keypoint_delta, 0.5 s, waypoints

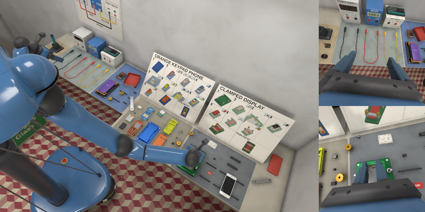R 295 1040 484, 36 75 55, 84 0 -54, 24. L -585 890 1020, 41 77 50, 78 0 -63, 94. Base. Camera 1879, 6 80 60, 100 -8 0

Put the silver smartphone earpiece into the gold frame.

R500497500513500492488500508 L500500500 B500500500
